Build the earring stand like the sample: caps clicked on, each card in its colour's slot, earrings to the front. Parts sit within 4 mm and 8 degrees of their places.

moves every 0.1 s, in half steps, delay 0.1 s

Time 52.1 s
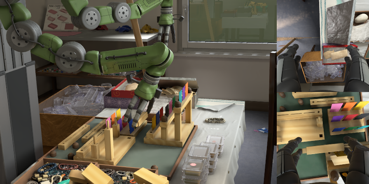C516 R498621605466592519539495592113t518435646i518565647m482569645r482432645e442562594 L537580772500600500466500406126t518574647i518426647m482426647r482574647e477536727

R493538420m500487503r500513503e509490470 Le502502501
R495556440m500486503r500514503
R495574459
R496580476m500485504r500515504
R497568489m500484504r500516504e512514496
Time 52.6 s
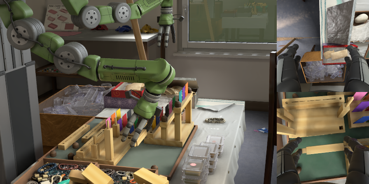C516 R497636585464592519538496592113t518435646i518565647m482568645r482431645e445563586 L537580772500600500466500406126t518574647i518426647m482426647r482574647e477536727

R498550496r500517504e510510499 Le503494499
R497524501m500483504
Rm500482504r500518504
R496500500498500499500r500519504
Rm500481503r500520504
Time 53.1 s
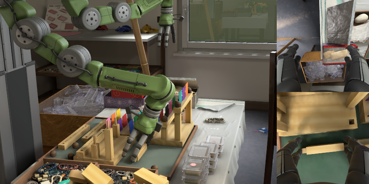C516 R497645585465592518538496592113t518435646i518565647m482568646r482432646e446564585 L537580772500600500466500406126t518574647i518426647m482426647r482574647e477535727

hold
Rt500494500i500506500m500486505r500515505
Rt500492501i500509500m500490506r500510506
Rt500492500i500508500m500491506r500509506
Rm500492505r500508505
Rm500493503r500507503
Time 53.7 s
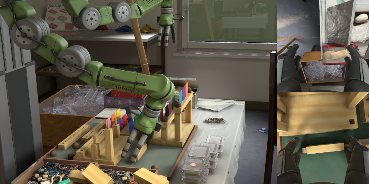C516 R497645584465592518538497592126t518427647i518574646m482569649r482431649e446564585 L537580772500600500466500406126t518574647i518426647m482426647r482574647e477535727

Rm500496502r500504502
R498496499m500508497r500492497
R498490499m500510496r500490496
R498480499m500509496r500491496
R497466501
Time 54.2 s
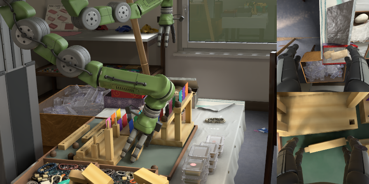C516 R497644584465592518538497592126t518426646i518574647m482568649r482432649e446564585 L537580772500600500466500406126t518574647i518426647m482426647r482574647e477535727

R496464500
R497478498
hold
R497498501
hold
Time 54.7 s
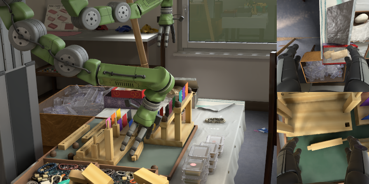C516 R497638584465592517538497592126t518426646i518574647m482573647r482427647e444564586 L536580772500600500466500406126t518574647i518426647m482426647r482574647e477535727

R497496501t500506500i500495500m500496499r500504499
R499490502498498496500t500511500i500490500m500491499r500510499
R501484503495496492500t500512500i500488500m500489500r500511500
R503486507491492488500t500510500i500489500m500489500r500511500
R506490513488490481500t500507500i500489500m500488500r500512500
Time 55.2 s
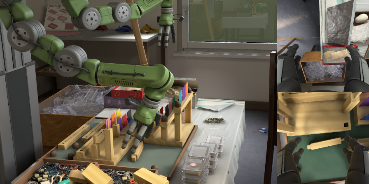C516 R498637585467593515537498593113t518436647i518565647m482565647r482436647e443564587 L537580772500600500466500406126t518574647i518426647m482426647r482574647e477535727

R510492518484486476500t500505500i500489500m500488500r500511500
R512496519481484474500t500505500i500489500m500489500r500511500
R512500519480484476500t500506500i500489500m500489500r500511500
R512504519481486477500t500507500i500496500m500495500r500504500
R509508515485488482500t500508500i500496500m500495500r500504500
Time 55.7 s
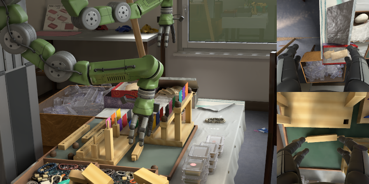C516 R502635590489599495524507597084t518447647i518547647m482547647r482453647e431572594 L537580772500600500466500406126t518574647i518426647m482426647r482574647e477535727

R504510509488492488500t500509500i500496500m500497500r500503500
R501514503494496494500t500502500i500491499m500491499r500509499
R499514502498498496500t500498500i500499500m500499500r500501500
Rt500501500i500500499r500501500
R498500499t500503500i500502500m500503500r500498500
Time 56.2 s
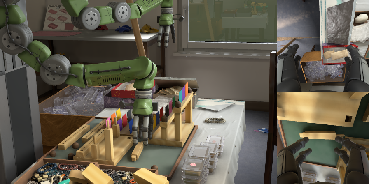C516 R504639591497599488519513597073t518453647i518542647m482541646r482459647e428574596 L537580772500600500466500406126t518574647i518426647m482426647r482574647e477535727

Rt500504500m500501500
hold
R498502499
R498510499
R497514498
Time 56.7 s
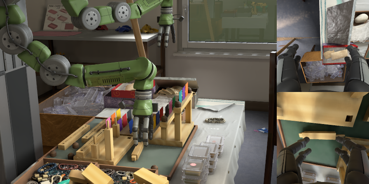C516 R504639591497599488519513597070t518457647i518543646m482543646r482457646e428574596 L537580772500600500466500406126t518574647i518426647m482426647r482574647e477535727

R496514500
R496510495
R496504488
R494500480
R493500477
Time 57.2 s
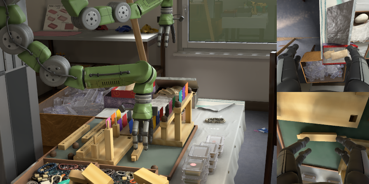C516 R503642590497599488519513597070t518457647i518543646m482543646r482457646e428574596 L537580772500600500466500406126t518574647i518426647m482426647r482574647e477535727

R493500477
R495498478
R494498480
R492500479500500500500
R493500477
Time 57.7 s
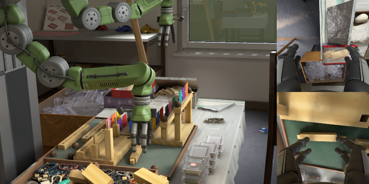C516 R502642584497599488519512597070t518457647i518543646m482543646r482457646e426575594 L537580772500600500466500406126t518574647i518426647m482426647r482574647e477535727

R495500478
R494494482
R495484492i500499501
R497480501
R499486502
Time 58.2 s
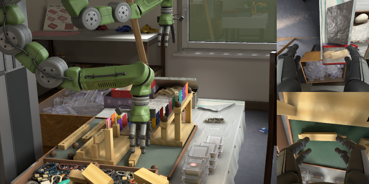C516 R501640580497599488519512597070t518457647i518543647m482543646r482457646e425575593 L537580772500600500466500406126t518574647i518426647m482426647r482574647e477535727

hold
Ri500500499
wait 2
R498488503505484503500t500502500i500498500m500498500r500502500
R498476508510464506500t500507500i500493500m500493500r500507500
R496478514518442509500t500512500i500488500m500488500r500512500
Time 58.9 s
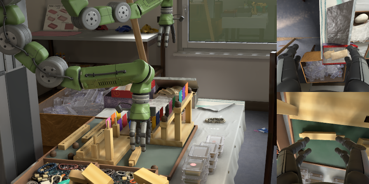C516 R501638581497599489515511598069t518457647i518542646m482543646r482458646e426574592 L537580772500600500466500406126t518574647i518426647m482426647r482574647e477535727

R494486517523426512500t500512500i500488500m500488500r500512500
R496492518524418510500t500512500i500488500m500488500r500512500
R496496518527416505500t500501500i500499500m500498500r500502500
R496500518529416502500t500505499i500493499m500493499r500507499
R496502518531416500500t500503500i500498500m500498500r500502500
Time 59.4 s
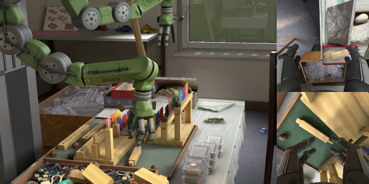C516 R500635587490599508443488581041t518471647i518529646m482529647r482471647e430570590 L537580772500600500466500406126t518574647i518426647m482426647r482574647e477535727

R496506518531418496500t500505500i500495500m500495500r500505500
R497510517530422493500t500501500i500498500m500498500r500502500
R496520514525440494500t500506498i500491498m500491498r500509498
R498522508515464495500t500501500i500499500m500499500r500501500
R496514502507484497500t500505499i500494499m500494499r500506499
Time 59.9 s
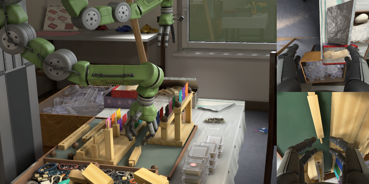C516 R500639592482596524406477524028t518478646i518521646m482522646r482479646e435567588 L537580772500600500466500406126t518574647i518426647m482426647r482574647e477535727

Rt500499501i500503501m500502501r500498501
R498500499501500498500i500502501r500498501
Rt500498501
hold
R497502498t500502500i500498500m500498500r500502500
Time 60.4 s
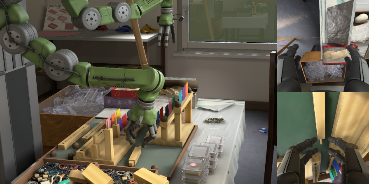C516 R500640592482595525405477519029t518478647i518523646m482522646r482478647e435567588 L537580772500600500466500406126t518574647i518426647m482426647r482574647e477535727

R497520498t500505500i500495500m500496500r500505500
R497536498t500505500
R498526499t500505500i500495500m500496500r500505500
Rt500504500i500499500m500496500r500504500
Rt500501500i500498500m500499500r500501500
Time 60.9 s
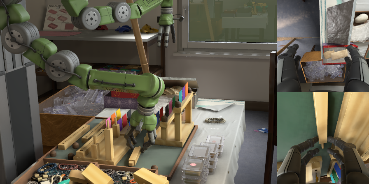C516 R500646592482595525405477520020t518483647i518519647m482518646r482483647e436568588 L537580772500600500466500406126t518574647i518426647m482426647r482574647e477535727

Ri500498499
Rt500500499
hold
R497488498498496499500
R494474494497492501500
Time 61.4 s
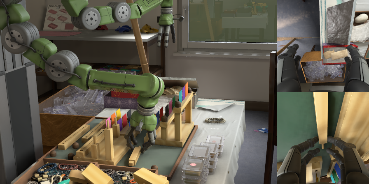C516 R500645592482595524405477519021t518482647i518519647m482518646r482483647e436568588 L537580772500600500466500406126t518574647i518426647m482426647r482574647e477535727

R492454486494486499500
R490438475490482496500
R487432464490482494500
R484436453491482492500
R482444442489484491500
